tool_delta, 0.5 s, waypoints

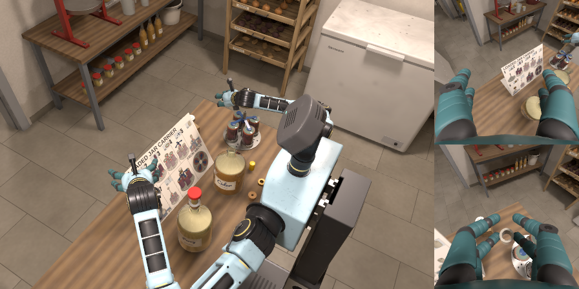R 69 1134 1260, -41 60 69, 87 1 50, 19, tips 18 -18 131, 19 17 131, -19 18 131, -19 -18 131. L -212 892 647, -27 57 78, 94 0 33, 112, tips 19 66 131, 19 -66 131, -19 -66 131, -19 66 131. Base. Camera 2198, 3 76 65, 100 -4 0

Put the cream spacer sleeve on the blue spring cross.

R464607520488500508501t500500500i500500500m500493497r500507498 L500500500500500500500 B500500500
